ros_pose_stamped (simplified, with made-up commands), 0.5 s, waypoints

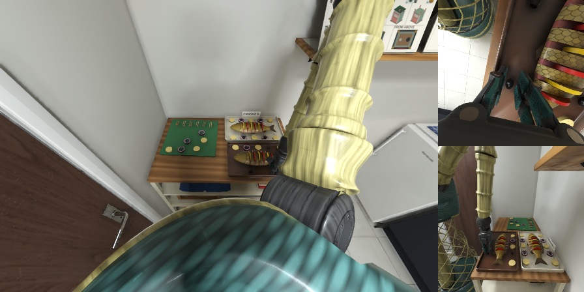R 244 -583 36, 1 0 -100, 76 -65 1, 25. Base. Head -40 51. Camera 109 -52 789, 49 -41 -77, -65 -76 0
pose: {position: {x: 0.2441, y: -0.5830, z: 0.0364}, orientation: {x: 0.909, y: 0.418, z: 0.002, w: 0.003}}
gripper: {position: 0.0252}
base: {forward: 0.0000, left: 0.0000, turn_left: 0.000}
head: {pan: -0.703, tilt: 0.881}

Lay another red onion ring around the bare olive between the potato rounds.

pose: {position: {x: 0.2929, y: -0.5719, z: 0.1064}, orientation: {x: 0.934, y: 0.356, z: 0.004, w: 0.004}}
base: {forward: 0.0001, left: 0.0000, turn_left: 0.001}
